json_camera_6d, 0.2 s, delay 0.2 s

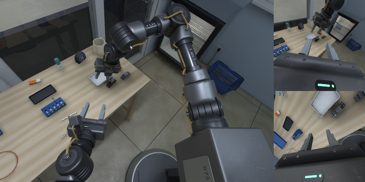R -179 -75 744, -45 43 78, 87 0 50, 46. L -154 60 535, 2 -63 78, 99 14 9, 48. Camera 790, 15 -50 -85
{"right": {"position": [-0.179, -0.075, 0.744], "rotation": [-0.211, -0.905, 0.371, 0.866, 0.003, 0.499], "gripper": 0.046}, "left": {"position": [-0.154, 0.060, 0.535], "rotation": [0.166, -0.765, -0.623, 0.986, 0.143, 0.088], "gripper": 0.048}}

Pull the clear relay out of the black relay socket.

{"right": {"position": [-0.169, -0.082, 0.774], "rotation": [0.025, -0.908, 0.417, 0.963, 0.134, 0.234], "gripper": 0.046}, "left": {"position": [-0.154, 0.060, 0.535], "rotation": [0.166, -0.764, -0.623, 0.986, 0.142, 0.088], "gripper": 0.048}}
